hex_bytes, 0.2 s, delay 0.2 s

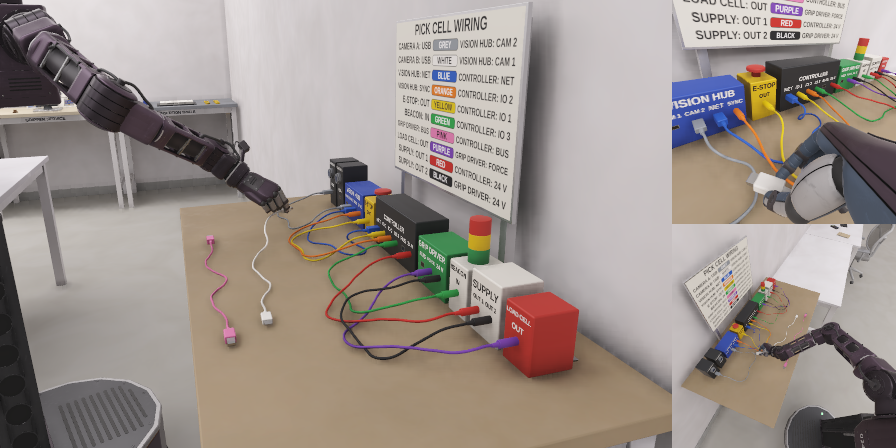R -138 353 1258, 38 81 45, 77 0 -64, 5, tips 14 28 104, 13 53 105, 5 38 53, -8 36 47, -18 35 43. Base. Camera 417, -1 30 95, 100 2 0

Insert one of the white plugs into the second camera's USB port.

800800800800800800FFF800800800800800800800800800800800800800800800A28A85720
